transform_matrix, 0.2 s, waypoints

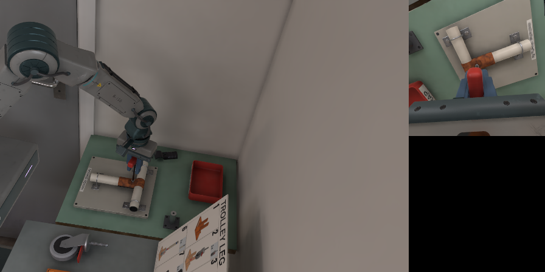R 490 174 106, -1 0 -100, -97 24 2, 17. Base. Camera 622 -705 1041, 5 76 -65, 98 10 19
matrix: -0.240 -0.971 -0.015 0.490 -0.971 0.240 0.004 0.174 -0.001 0.016 -1.000 0.106; gripper: 0.017
base: 0.000 0.000 0.000

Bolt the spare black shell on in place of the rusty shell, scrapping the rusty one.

matrix: 0.283 -0.959 -0.012 0.492 -0.959 -0.283 0.001 0.174 -0.005 0.012 -1.000 0.105; gripper: 0.000
